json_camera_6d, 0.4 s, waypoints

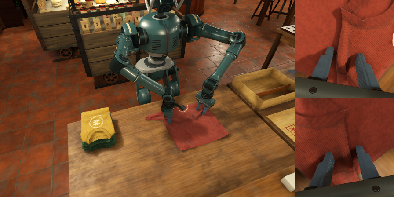R 139 124 1142, 15 70 70, -24 71 -66, 39. L 338 78 1185, -10 76 64, -65 -54 54, 38. Base. Camera 1691, -2 -73 -68
{"right": {"position": [0.139, 0.124, 1.142], "rotation": [0.958, 0.074, -0.276, -0.244, 0.715, -0.656], "gripper": 0.039}, "left": {"position": [0.338, 0.078, 1.185], "rotation": [-0.755, 0.360, -0.548, -0.647, -0.543, 0.536], "gripper": 0.038}, "base": [0.000, 0.000, 0.000]}

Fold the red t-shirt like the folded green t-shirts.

{"right": {"position": [0.139, 0.121, 1.145], "rotation": [0.960, 0.064, -0.273, -0.235, 0.714, -0.659], "gripper": 0.030}, "left": {"position": [0.336, 0.077, 1.187], "rotation": [-0.755, 0.353, -0.552, -0.646, -0.545, 0.534], "gripper": 0.028}, "base": [0.000, 0.000, 0.000]}
